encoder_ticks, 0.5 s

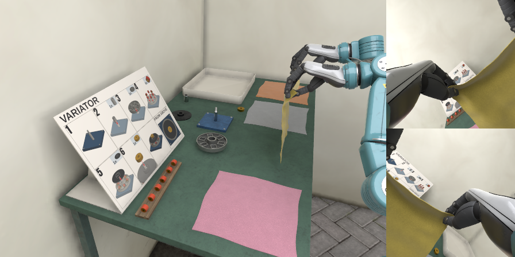R joints 97 29 -60 115 20 -91 63, 643 -98 266, 62 2 -79, 79 2 62, 0, tips 15 40 125, 23 51 126, 4 49 125. L joints 86 19 -46 116 8 -100 50, 637 103 266, 62 2 -79, -79 -3 -62, 0, tips 16 -39 125, 22 -51 126, 4 -46 125. Torso joints 160. Base. Camera 598 860 565, 35 -79 -50, -92 -40 0
3152,2375,1369,3358,2279,1011,2761,0,15,40,125,23,51,126,4,49,125,3025,2267,1524,3367,2142,912,2616,0,16,-39,125,22,-51,126,4,-46,125,160,0,0,2048

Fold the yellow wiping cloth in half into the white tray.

3205,2339,1405,3254,2357,1021,2698,0,16,58,118,20,38,120,4,44,122,3089,2233,1559,3267,2199,912,2572,0,17,-58,118,20,-37,120,5,-41,122,160,0,0,2048
